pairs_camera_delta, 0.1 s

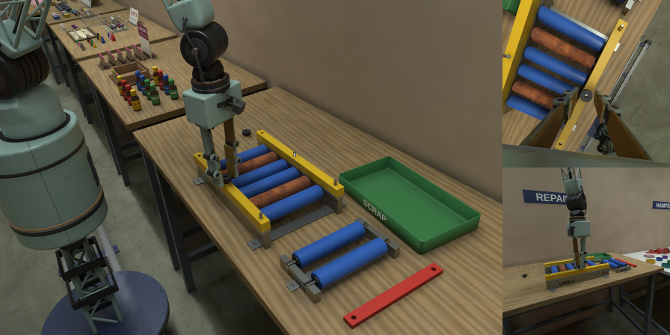R -69 14 1112, 10 84 54, -66 46 -59, 43. Base. Camera 715, -10 -84 -54

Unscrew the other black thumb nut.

rotation rx=+1.9 ry=+16.8 rz=+10.7 | base forward=+0 left=+0 turn_left=+0.0
